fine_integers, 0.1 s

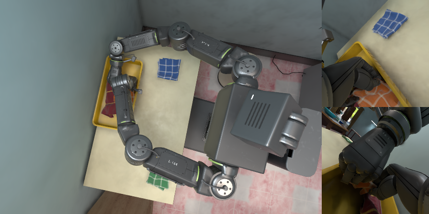R 595 -62 67, -3 42 -91, -6 91 42, 0, tips 12 28 105, 18 41 105, 3 40 106, -11 39 102, -24 40 92. L 519 -68 56, -3 42 -91, -6 91 42, 0, tips 10 -34 104, 18 -43 106, 1 -43 106, -11 -39 102, -24 -40 92. Base. Camera 330 55 995, 2 -7 -100, -96 -27 0
59452,-6153,6705,965,-30539,-6743,26,1193,2786,10454,1801,4127,10525,334,4017,10632,-1061,3853,10243,-2367,4007,9194,51926,-6775,5600,1002,-30467,-6729,0,1030,-3437,10368,1825,-4279,10570,147,-4286,10564,-1079,-3871,10215,-2354,-3986,9216,0,0,0

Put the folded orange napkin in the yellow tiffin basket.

59542,-7461,5621,970,-30451,-7181,0,1613,5918,8935,1536,2334,9628,414,3009,10009,-1059,3924,10240,-2354,4031,9192,52055,-7974,4437,1007,-30380,-7165,53,1630,-6150,8965,1578,-2582,9765,389,-3365,10070,-1070,-3880,10223,-2345,-3982,9215,2,1,0
